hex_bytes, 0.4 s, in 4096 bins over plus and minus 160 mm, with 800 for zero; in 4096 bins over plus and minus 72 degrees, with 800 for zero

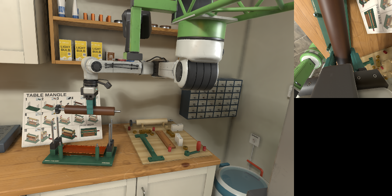R -260 289 878, 1 100 0, -4 0 100, 43. Base. Camera 1423, 1 23 97, 100 -6 0

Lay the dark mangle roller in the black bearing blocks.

93D6D79CE8027F6827AA2800800800
